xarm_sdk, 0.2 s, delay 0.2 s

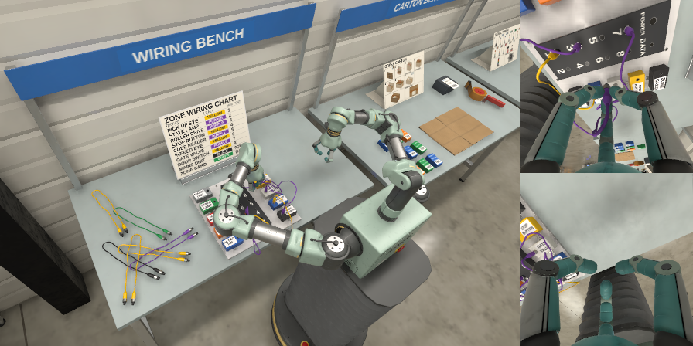R 438 -150 236, 0 0 -100, -87 -50 0, 29, tips 0 -23 133, 19 12 132, -19 11 132. L 508 197 175, 1 -17 -99, 98 21 -3, 8, tips 0 13 146, 10 -6 146, -10 -5 146. Base. Camera -163 764 1332, 48 -42 -77, -58 -81 9
right.set_servo_cartesian([437.7, -149.8, 235.7, 179.8, 0.1, -60.1])
right.set_gripper_position(175)
right.move_thumb(0.0, -23.0, 132.7)
right.move_index(19.4, 11.5, 132.3)
right.move_middle(-19.5, 10.9, 132.4)
left.set_servo_cartesian([507.8, 197.1, 175.3, -178.5, 9.7, 102.3])
left.set_gripper_position(49)
left.move_thumb(0.0, 13.3, 146.3)
left.move_index(10.0, -5.9, 146.4)
left.move_middle(-10.1, -5.3, 146.2)
base.move(0.0, 0.0, 0.0)

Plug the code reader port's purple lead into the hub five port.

right.set_servo_cartesian([437.7, -149.9, 235.6, 179.8, 0.2, -60.0])
right.move_thumb(0.0, -22.7, 132.6)
right.move_index(19.7, 10.9, 132.4)
right.move_middle(-19.6, 11.0, 132.0)
left.set_servo_cartesian([524.3, 250.6, 131.4, -179.9, 0.1, 120.7])
left.set_gripper_position(0)
left.move_thumb(0.0, -3.7, 137.3)
left.move_index(-10.7, 7.9, 130.7)
left.move_middle(9.9, 6.4, 132.3)
base.move(0.1, -0.2, 0.0)
